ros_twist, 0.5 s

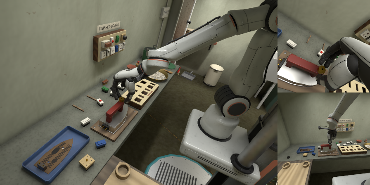R 535 126 139, -1 -1 -100, 99 -16 -1, 33, tips 21 40 176, 34 93 178, 9 94 178, -14 58 89, -31 56 80. Camera 256 733 642, 26 -79 -56, -89 -41 17

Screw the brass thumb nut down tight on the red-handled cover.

twist: {linear: {x: 0.002, y: -0.002, z: 0.000}, angular: {x: 0.00, y: -0.01, z: 0.07}}
gripper: {position: 0.025}
thumb: {thumb_x: 0.001, thumb_y: 0.008, thumb_z: 0.000}
index: {index_x: 0.000, index_y: -0.010, index_z: 0.000}
middle: {middle_x: 0.000, middle_y: -0.009, middle_z: 0.000}
ring: {ring_x: 0.000, ring_y: -0.001, ring_z: 0.002}
little: {little_x: -0.001, little_y: 0.000, little_z: 0.003}
